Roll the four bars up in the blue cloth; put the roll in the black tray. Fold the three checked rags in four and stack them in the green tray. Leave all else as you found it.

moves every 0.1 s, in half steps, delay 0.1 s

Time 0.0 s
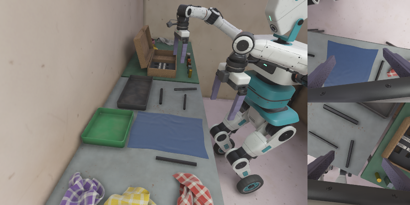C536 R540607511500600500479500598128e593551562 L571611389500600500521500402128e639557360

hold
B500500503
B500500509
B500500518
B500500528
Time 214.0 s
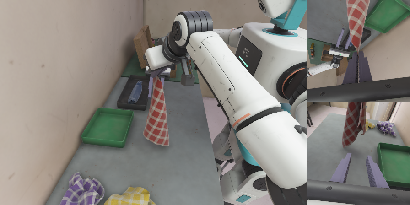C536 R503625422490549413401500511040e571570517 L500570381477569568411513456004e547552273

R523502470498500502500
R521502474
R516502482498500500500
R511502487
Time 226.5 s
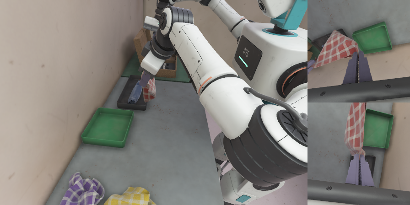C536 R496582434477596482403480513003e564518500 L490581382470585545459531414004e535547285

L500502496502470484500
L500500498504470484500
L500500498504468484500
L500500498504468484500
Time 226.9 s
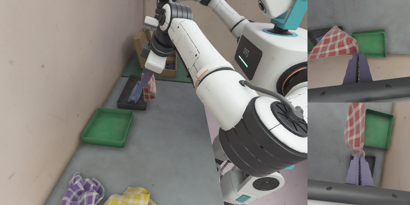C536 R496582434477596482403480513003e564518500 L490581382471587541482537409003e534545287

L500500498502466484500e494484513
L500502500502466484500
L500500502504466484500
L500500500504466484500
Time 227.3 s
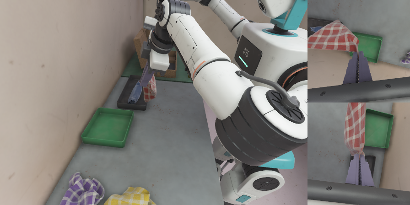C536 R496582435477596482403480513003e564518500 L490581382472589536510540409003e533543290

L502502500504466484500
L502500500504466486500
L500500500503466488500
L500500500503466488500
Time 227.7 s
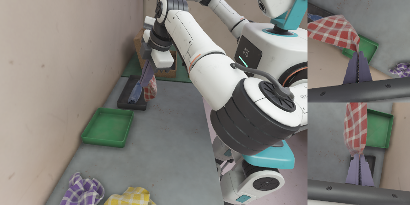C536 R496582435477596482403480513003e564518500 L490581382474591531537540416003e531541293

L500500502503466488500
L500500502503466488500
L500500500503468488500e499484510
L500500500503468488500
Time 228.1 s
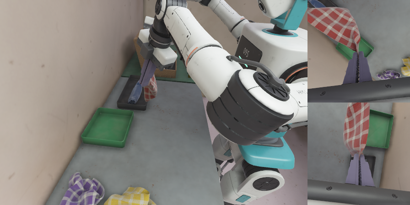C536 R496582435477596482403480513003e564518500 L490581382474593527561537430003e530539296

L500500500503468490500
L500502502503470490500
L500500502503472492500
L500500500501472492500
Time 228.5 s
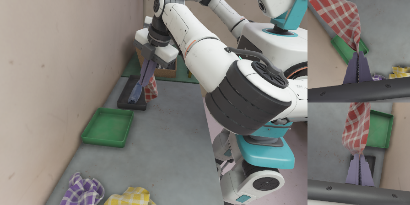C536 R496582435477596482403480513003e564518500 L490582383476594523578533447003e530537298

L500500500501474494500
L500500500501476494500
L500500500503478494500
L500500500503480494500
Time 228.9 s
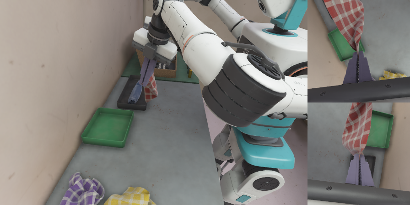C536 R496582435477596482403480513003e564518500 L490582383477595519589529464003e529535300

L500500500500484496500
L500500500500486498500
L500500500500488498500
L500500500500490498500
